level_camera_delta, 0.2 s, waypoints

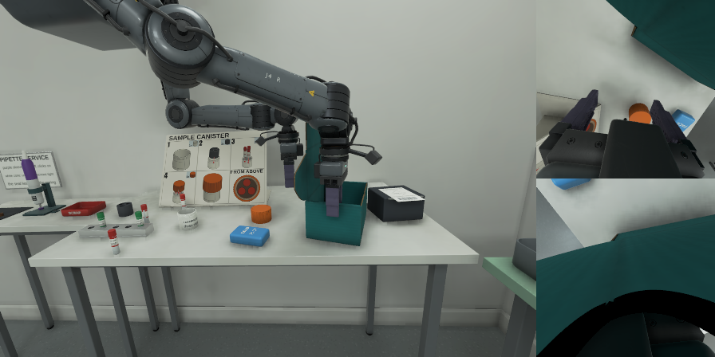R 149 238 581, 0 100 0, 41 0 91, 34. L 58 216 797, 0 100 0, -8 0 -100, 94. Base. Camera 330, -2 25 97, 100 6 0

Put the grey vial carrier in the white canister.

R500486500 L500500500
